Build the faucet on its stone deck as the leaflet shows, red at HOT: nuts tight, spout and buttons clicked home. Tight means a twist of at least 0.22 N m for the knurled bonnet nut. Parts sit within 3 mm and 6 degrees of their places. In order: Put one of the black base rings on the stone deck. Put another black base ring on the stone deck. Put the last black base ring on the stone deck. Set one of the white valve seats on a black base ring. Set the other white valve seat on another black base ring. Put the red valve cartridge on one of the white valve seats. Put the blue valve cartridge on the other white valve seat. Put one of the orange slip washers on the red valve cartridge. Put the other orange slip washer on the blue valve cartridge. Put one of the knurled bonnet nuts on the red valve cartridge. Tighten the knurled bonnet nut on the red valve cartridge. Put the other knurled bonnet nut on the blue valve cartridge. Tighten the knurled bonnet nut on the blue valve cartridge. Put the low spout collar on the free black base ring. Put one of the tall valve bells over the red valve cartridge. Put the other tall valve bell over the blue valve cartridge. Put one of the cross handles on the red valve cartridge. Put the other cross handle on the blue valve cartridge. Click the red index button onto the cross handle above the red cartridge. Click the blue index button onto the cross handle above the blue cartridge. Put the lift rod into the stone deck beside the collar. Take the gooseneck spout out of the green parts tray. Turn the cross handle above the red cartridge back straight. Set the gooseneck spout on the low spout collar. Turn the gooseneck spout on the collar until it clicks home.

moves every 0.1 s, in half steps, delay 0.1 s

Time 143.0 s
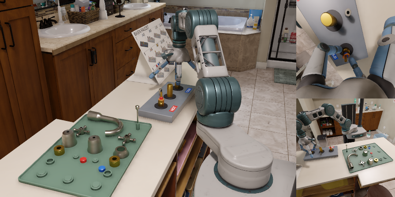C526 R532628572500600500502500600036t500472657i624500638m500528658r376500638e543549502

R499506493
R498502495
R500500496
R500498496
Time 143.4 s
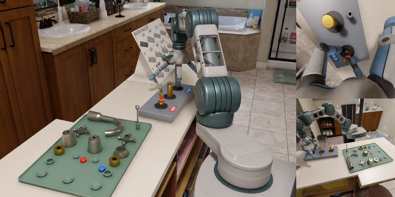C526 R532629570500600500502500600036t500472657i624500638m500528658r376500638e543549501

hold
R499496497
R499496497
R499496497m500499499
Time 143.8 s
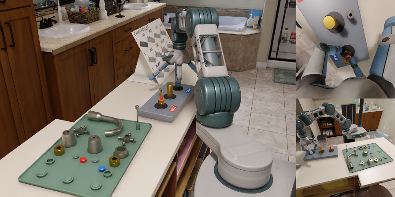C526 R532628570500600500502500600037t500472657i624500638m500528658r376500638e543548500

R499496497
R499496497m500498499
R501496498
hold
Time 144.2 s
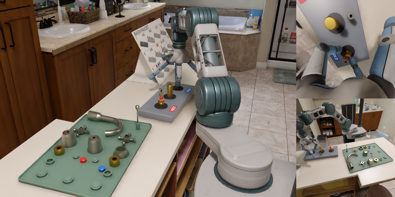C526 R532627569500600500502500600037t500472657i624500638m500528657r376500638e543547500

R501502503
R500504504m500498499
R500506504
R499504506m500499500
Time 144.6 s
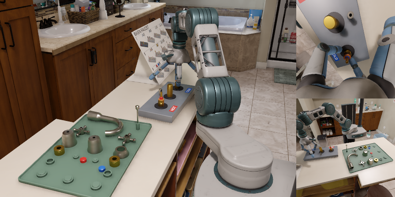C526 R532628570500600499502501600036t500472657i624500638m500527657r376500638e543548500

R500498509
R502494510
R502496505m500501500
hold
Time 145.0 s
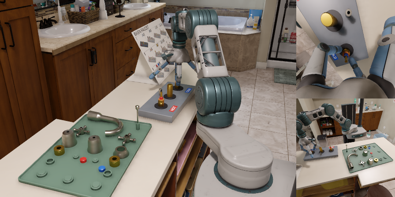C526 R532628572500600500502500600035t500472657i624500638m500527657r376500638e543549502

hold
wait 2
R500484500
R500468500
R500464500
